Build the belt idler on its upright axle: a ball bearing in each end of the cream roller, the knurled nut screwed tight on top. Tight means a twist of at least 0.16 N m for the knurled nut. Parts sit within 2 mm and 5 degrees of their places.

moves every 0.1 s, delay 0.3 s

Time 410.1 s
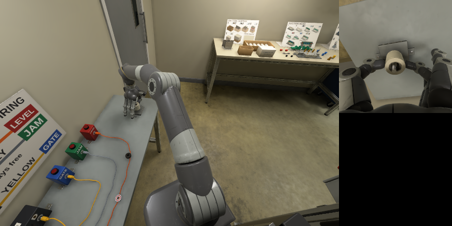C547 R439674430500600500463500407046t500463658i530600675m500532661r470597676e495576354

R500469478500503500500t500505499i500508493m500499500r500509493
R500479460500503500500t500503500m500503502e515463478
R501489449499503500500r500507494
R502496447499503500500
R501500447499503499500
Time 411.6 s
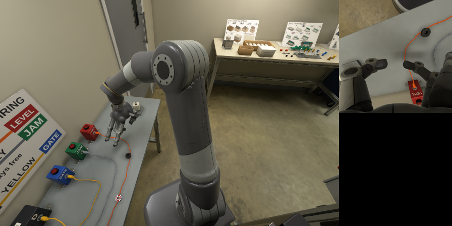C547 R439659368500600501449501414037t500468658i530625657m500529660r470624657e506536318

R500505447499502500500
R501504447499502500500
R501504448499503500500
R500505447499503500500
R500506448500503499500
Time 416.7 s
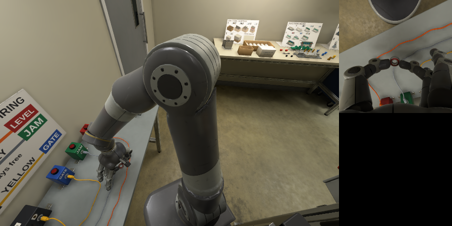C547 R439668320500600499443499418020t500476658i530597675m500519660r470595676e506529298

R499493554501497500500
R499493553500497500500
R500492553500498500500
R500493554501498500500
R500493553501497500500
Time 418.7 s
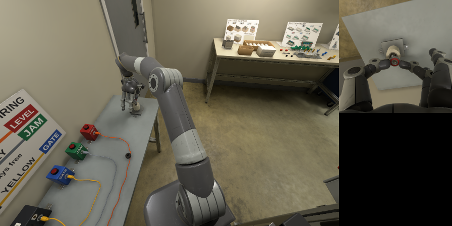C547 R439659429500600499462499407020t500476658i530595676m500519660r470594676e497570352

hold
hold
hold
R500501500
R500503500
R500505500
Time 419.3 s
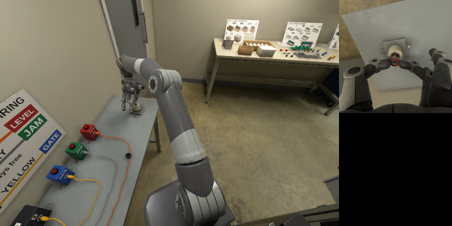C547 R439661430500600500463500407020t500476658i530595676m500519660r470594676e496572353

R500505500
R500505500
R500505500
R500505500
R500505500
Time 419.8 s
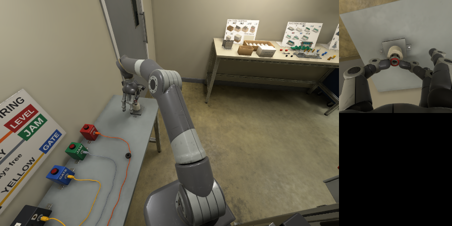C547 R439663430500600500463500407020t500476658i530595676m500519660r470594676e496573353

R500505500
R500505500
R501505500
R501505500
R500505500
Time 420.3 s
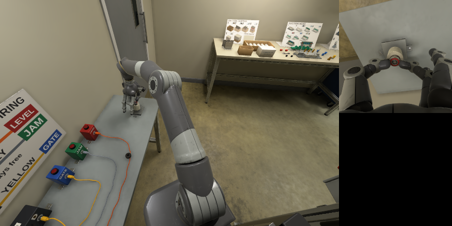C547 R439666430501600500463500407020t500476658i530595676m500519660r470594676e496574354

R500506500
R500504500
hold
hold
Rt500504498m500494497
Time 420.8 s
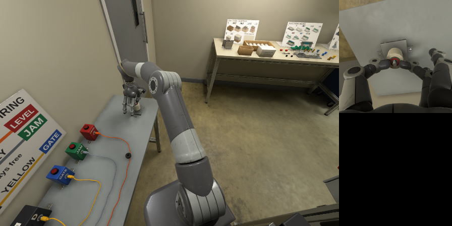C547 R439668430500600500463500407020t500476658i530595676m500519660r470594676e496575354

R500501500t500499500m500499500
R500500500t500498500m500501500
R500498500t500497500m500503500
R500490500500501500500t500495500m500505500
R500481498500502500500t500492500i500510495m500510500r500510495
R500475490500504500500i500519489m500510500r500519490
R500475479500505500500i500520488r500523486
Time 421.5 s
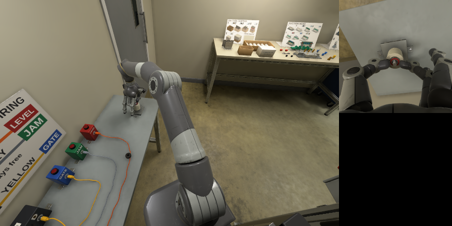C547 R439668430501600500463500407023t500474658i530595676m500520660r470594676e496574354

R501482464500504500500i500518488
R502491452500504500500t500499500i500513491r500510492
R501498446499505500500i500508494r500507494e515465474
R501501446499505500500i500504496r500505495e513470475
R501503447499505500500r500504497
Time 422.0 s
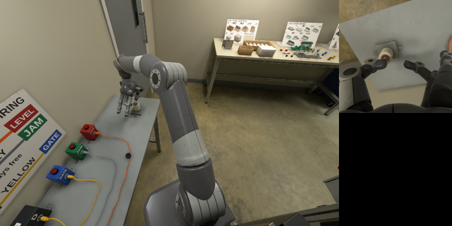C547 R439657418500600501456501410041t500467658i530618662m500531660r470618663e499563347

R501504446499505500500i500501499
R502505446499505499500i500503497
R501506447499504499500i500503497
R501506447499504500500i500505496
R501507447499505500500
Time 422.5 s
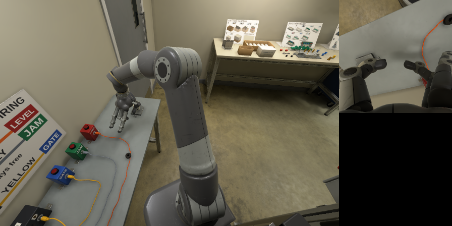C547 R439658388500600501447501415041t500466658i530621661m500531660r470625657e505545332

R501508447499505500500i500505496
R501510448499504500500
R501512451499504500500
R501514455499505500500
R501515464499504500500
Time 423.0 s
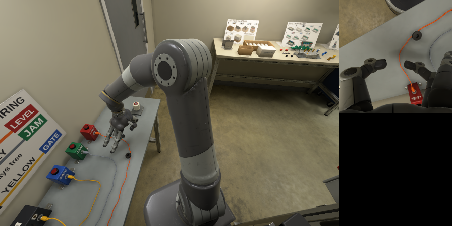C547 R440663356500600501439501421041t500466658i530624657m500531660r470625657e507534314

R500514475500503500500
R500512486500502500500
R500509494499501500500
hold
R501501500
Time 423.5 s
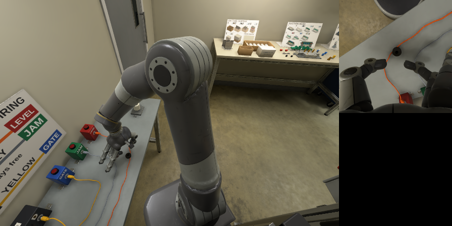C547 R440670339500600501434501425041t500466658i530625657m500531660r470625657e505532309

hold
hold
hold
R500508500
R500517499
R501523499
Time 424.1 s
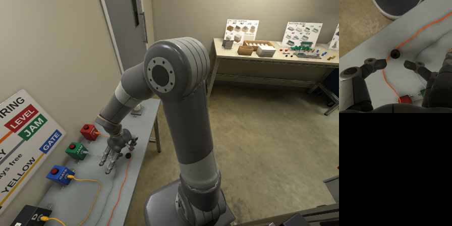C547 R440672338500600500433500426041t500466658i530625657m500531660r470625657e504533310

R501524499
R500521499
R500517499t500505500m500495500
R500510499t500506500
R501504500m500495500
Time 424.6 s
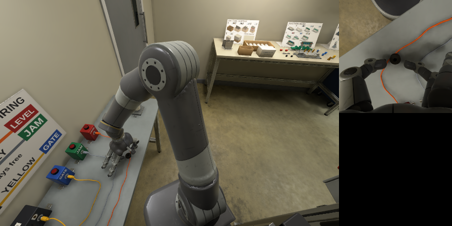C547 R441681338501600499433500426041t500466658i530625657m500531660r470625657e500537315

R500501500t500504500m500495500
Rm500495500
R500500500t500498500m500495500
Rt500499499m500498499
Rt500502498i500497503m500495497r500497503
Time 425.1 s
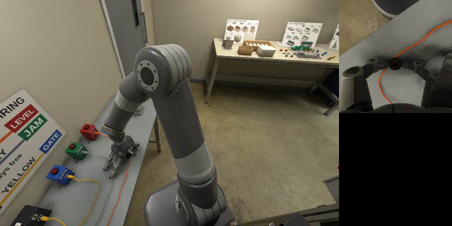C547 R440686338500600500433500426030t500472658i530625657m500525660r470625657e497539318

Rt500505498i500493506m500492496r500493506
Rt500506498i500493506m500492496r500493506
Rt500507498i500492506m500491497r500492506
Ri500492506r500492506
Ri500492506r500492506
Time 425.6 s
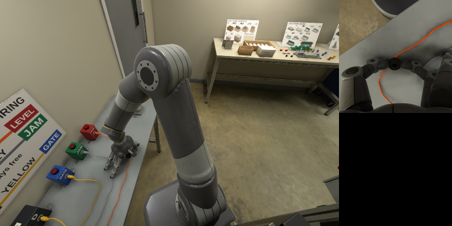C547 R441687338500600500433500426027t500472657i530621661m500522659r470620661e497539318

Ri500492506m500490496r500492506
R501498501i500492505r500492505
R501494501501499499500i500492505r500492505
R501485502501497499500i500492505r500492505
R500478506501496500500i500492505r500492505
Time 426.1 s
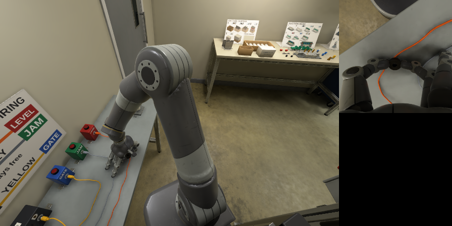C547 R440686337500600499433499425026t500473658i530614666m500522660r470614666e497539318

R500475518500495500500i500492505r500492505
R500476532500494499500
R499479543500494500500
R499483548500494500500
R499485550500494500500
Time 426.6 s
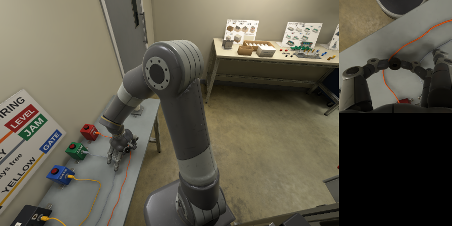C547 R441676343500600500439500421026t500473658i530601674m500522660r470602673e502536315

R499487550500494500500
R499488549500494500500
R499488550501494500500
R499489551501493500500
R499490551501493500500
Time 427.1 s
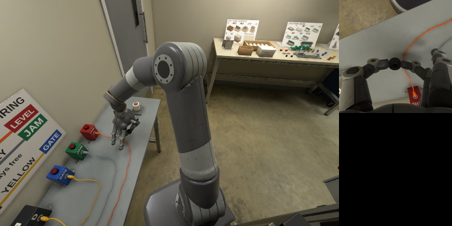C547 R440667370500600499449499414026t500473658i530599675m500522660r470600675e506539323

R499490551501494500500
R499491550501494500500
R499492550501494500500
R498494550500494500500
R498496549500494500500
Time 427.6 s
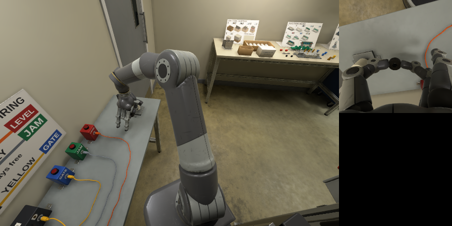C547 R440661398500600500461500408026t500473658i530599675m500522660r470600675e505549336

R499499546501494500500
R500503537502494500500
R499506527501495500500
R500508516501497500500
R500507507
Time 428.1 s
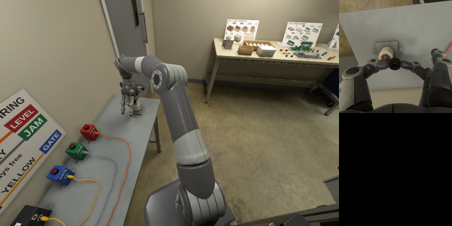C547 R439659424500600499472499404026t500473658i530599675m500522660r470600675e500565349

R500503501
hold
hold
R500500500
hold
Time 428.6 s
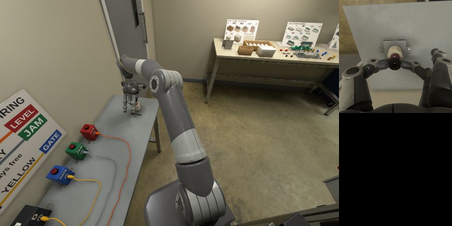C547 R439662430500600500476500403026t500473658i530599675m500522660r470600675e497573354

hold
R500501500
R500503500
R500504500
R500504500
R500505500
R500505500
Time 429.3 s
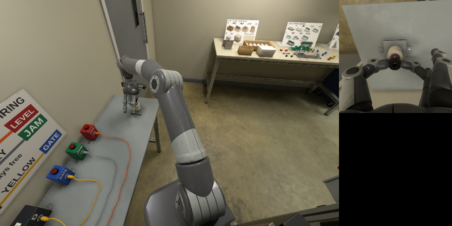C547 R439663430500600500476500403026t500473658i530599675m500522660r470600675e497573353

R500504500500499500500
R500504500
R500504500
hold
hold
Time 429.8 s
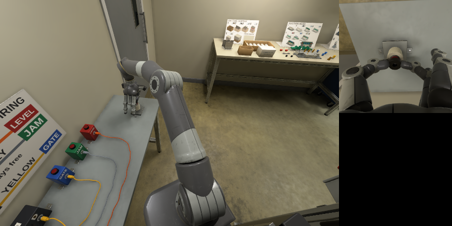C547 R439666430500600500476500403026t500473658i530599675m500522660r470600675e497574354

R499501500500512500500
R499500500500525500500
R499500501500536500500
R499501501500545500500
R499501501500549500500
R499501501500550500500
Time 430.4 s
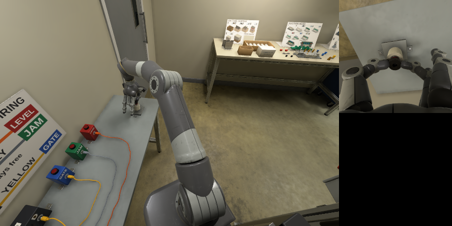C547 R439666430500600500459500409026t500473657i530599675m500522660r470600675e497573354

R499501501500551500500
R499501501500551500500e494501499
R500501501500551500500
R500501502499551500500
R500501501499552500500
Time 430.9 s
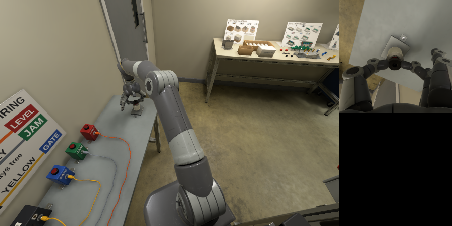C547 R439666431500600500403500477026t500473657i530599675m500522660r470600675e493572352

R500501501500552500500
R501501501500552500500
R501501501500551500500
R501501501500551500500
R501500501500551500500
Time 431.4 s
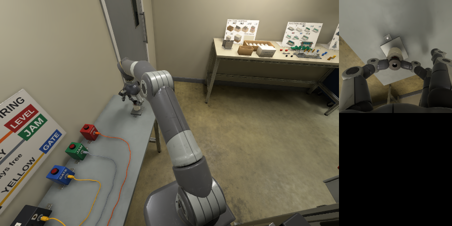C547 R439666431500600500428500569026t500473657i530599675m500522660r470600675e489572350

R501501500500551500500
R501501500500551500500
R501501500500551500500
R501501500500551500500
R501500499500551500500
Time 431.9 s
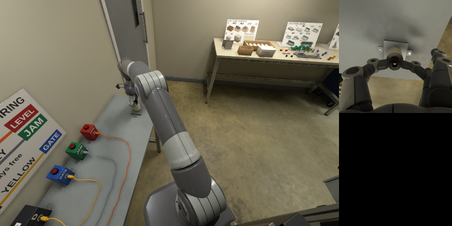C547 R439666431500600500519500598026t500473657i530599675m500522660r470600675e484572347

R501501499500551500500
R500501499500551500500
R500501499500551500500
R500501499500551500500
R500501499500551500500
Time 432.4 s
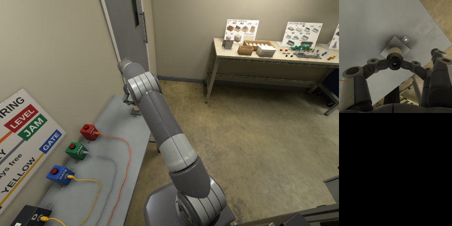C547 R439666431500600500592500538026t500473657i530599675m500522660r470600675e479572344

R500501499500551500500e492502495
R499501499500551499500
R499501499500553499500
R499501499500554500500
R499501500500553500500
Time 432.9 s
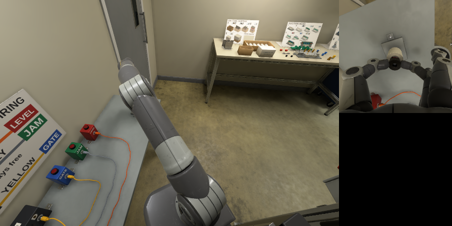C547 R440666431500600500582500443026t500473657i530599675m500522660r470600675e473573341

R499501500500543500500
R499501500500528499500e486510494
R500501500500519499500e479517491
R500501500500516500500e473525490
R500501501500516500500e473531490
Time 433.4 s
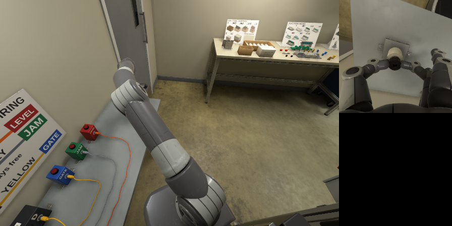C547 R439666430500600500500500400026t500473657i530599675m500522660r470600675e467576338

R500501501500514500500t500503499m500494497e478531492
R499501501500510500500t500501500m500499500e486525496
Rt500498500m500501500e492518498
R499501500500497500500t500497500m500502500
R500501500500488500500t500496500m500503500
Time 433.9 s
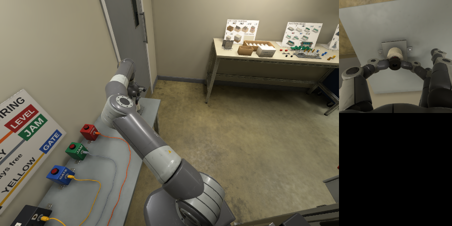C547 R439666430500600500467500406026t500473657i530599675m500522660r470600675e454590333

R501500500500477500500t500495501i500506497m500506500r500506497
R502500500500465500500t500496500i500514491m500505500r500514491
R501500500500454500500t500499500i500517488r500513491
R501499501500448500500t500501500i500515489r500511492
R501499501501447500500i500512490r500513490
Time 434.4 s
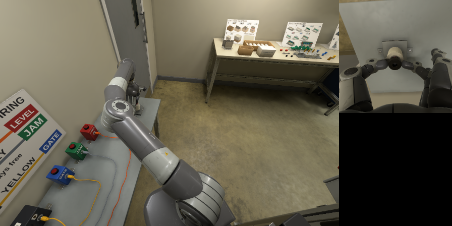C547 R439667430500600500481500402034t500469658i530601674m500526660r470601674e453592333

R501499501501446500500i500508494
R500499500500446500500i500505496r500507494
R500500500500447500500r500503497
R501500501500447500500
R500499501500447500500e509493505
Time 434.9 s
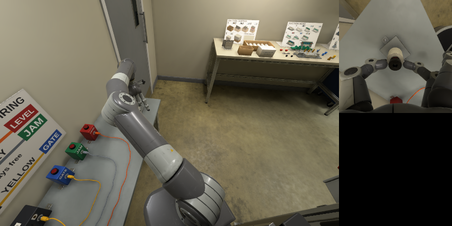C547 R439667431500600501570500429038t500468658i530622659m500529660r470621660e458584334

R500500501500447500500
R500500500500446500500
R500499500500446500500
R500499500500447500500
R499500500500447500500
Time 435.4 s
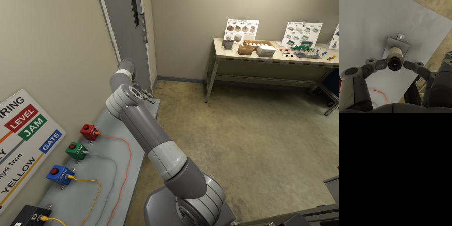C547 R439667431500600500597500525038t500468658i530624657m500529660r470624657e464579337

R499500500499447500500
R500500500500447500500
R500500500500446500500
R499499500500446500500
R499499500500447500500
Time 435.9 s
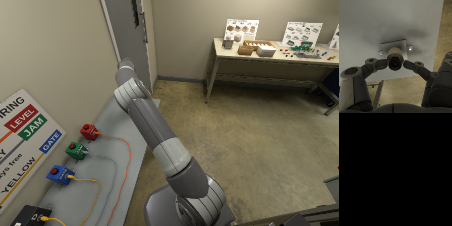C547 R439667431500600500518500598038t500468658i530624657m500529660r470624657e472574341

R500500499500448500500e507498504
R500500499500449500500
R500500499500449500500
R501500500500449500500
R500500500500450500500
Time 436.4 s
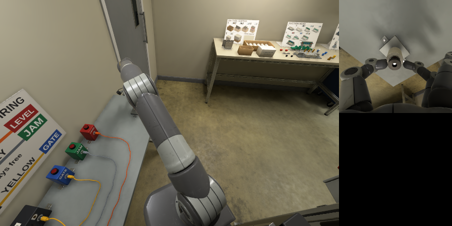C547 R439666431500600500424500565038t500468658i530624657m500529660r470624657e477572343

R499500499500450500500
R500500499500449499500
R501500500500449499500
R501500500500449500500
R501500500499450500500t500503500m500496500
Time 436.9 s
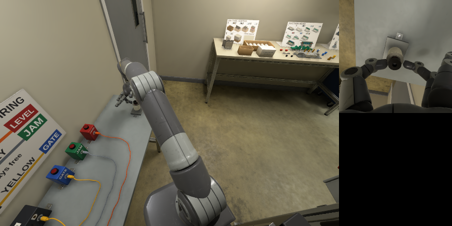C547 R439666431500600500402500482038t500468658i530624657m500529660r470624657e482571346

R501499499500455500500t500505500m500495500
R500500500500463500500m500495500
R500500500500478500500t500504500m500495500
Rt500498500m500495500
Rt500499499m500497498r500499501
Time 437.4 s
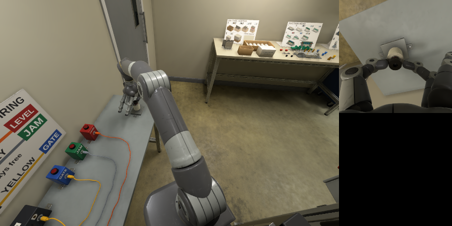C547 R439666430500600500458500409033t500471658i530624657m500527660r470624657e487571348

Rt500502498i500497503m500494497r500494505
R500500500500501500500t500506497i500492506m500492495r500493506
R500500500500510500500i500491508m500492496r500492506
R500500500500523500500t500506499i500492506m500491497r500492506
R499499500500536500500i500492506r500492506
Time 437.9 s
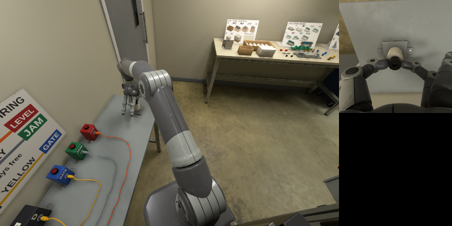C547 R439666430500600500476500403028t500471657i530624658m500523660r470623658e488571349

R500499501500546500500i500492505r500492505e489500495
R500500501500550500500t500506498i500492505r500492505
R499500501500551500500i500492505r500492505
R500500501500552500500i500492505r500492505
R500500501500551500500i500493504r500492504
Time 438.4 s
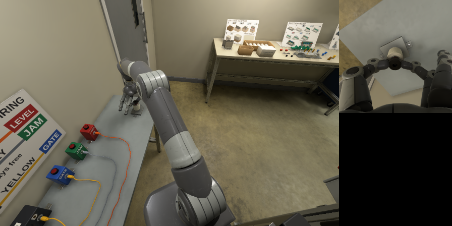C547 R439667431500600500431500428026t500473658i530611668m500522660r470611668e485571347

R500500501500551500500r500493504
R500500501500551500500r500494503
R500500501500551500500i500498501
R500500501500551500500
R500500501500551500500e488504494
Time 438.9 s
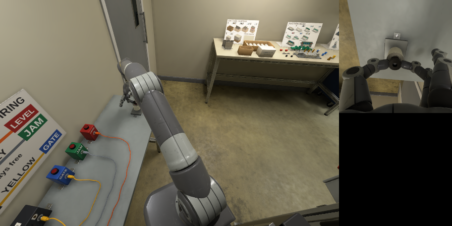C547 R439667431500600500402500519026t500473658i530600674m500522660r470599674e480572345

R500500501500553500500
R501500501500554500500
R501500501500553500500
R501500501500553500500
R501500500500554500500
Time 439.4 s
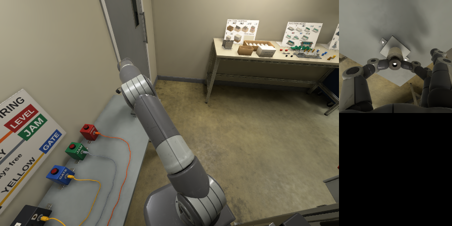C547 R439667431500600500473500596026t500473658i530598675m500522660r470595676e473574342

R501500500500554500500
R501501500500553500500
R501500500500553500500e486509494
R501500500500554500500
R500501500500554499500
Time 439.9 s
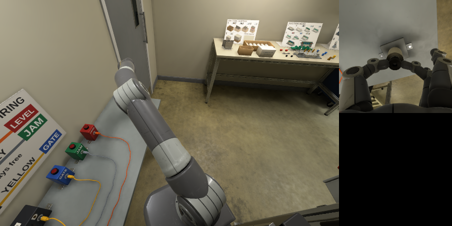C547 R439667431500600500562500579026t500473658i530598675m500522660r470595676e468576339

R501500500500554500500
R500500500500553500500
R500500499500553500500
R500501499500554500500
R500501500500554500500
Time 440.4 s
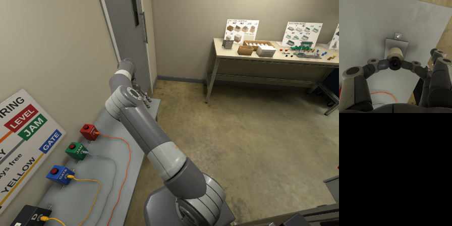C547 R439667431500600500599500486026t500473658i530598675m500522660r470595676e461581336

R500500500500554500500
R500500500500553500500e489516497
R500501500500551500500
R500501500500547500500
R500500500500537500500t500503499m500495498
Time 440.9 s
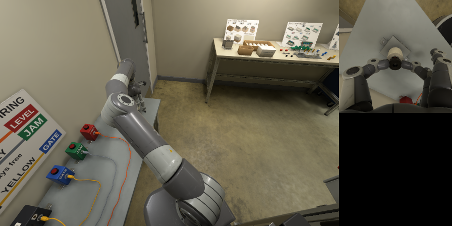C547 R439667431500600501538500408026t500473658i530598675m500523660r470595676e456587333

R500500500500521500500t500501500m500499500
R500500500500508500500t500499500m500501500
R500500500499499500500t500497500m500502500
R500501500499489500500t500496500m500504500
R500500500500476500500t500496500m500504500
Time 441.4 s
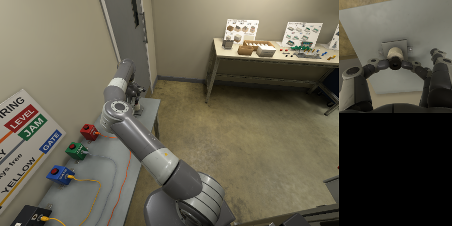C547 R439667431501600500464501407027t500473658i530598675m500523660r470595676e452593332

R501499500501464500500i500502499m500504500r500502499
R501500500500454500500t500499500i500514492r500515492
R501500500500448500500i500516490r500522487
R501500500500447500500i500515490r500522486e507488502
R501499500500447500500i500512491r500514490
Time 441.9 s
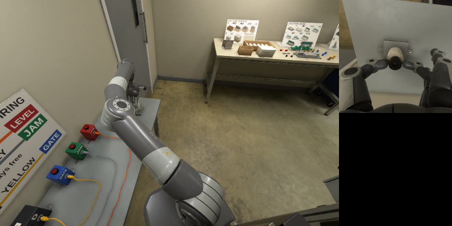C547 R439667431500600500505500400037t500469658i530599675m500528661r470596676e455589333

R500499500500446500500i500511491r500508493
R500500501500446500500r500505496
R501500501500447500500r500504497
R500499501500447500500i500502498
R500499500500446500500
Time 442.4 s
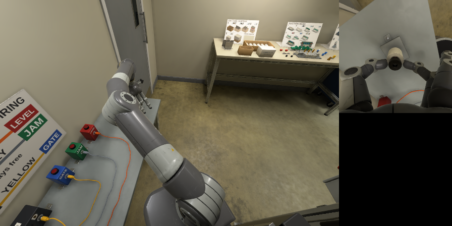C547 R439667431500600500584500445037t500468658i530620661m500529661r470621660e458583334

R500499500499446500500
R500500500499447500500e510495506
R500500501500447501500
R499500500500447500500
R500500500500447500500
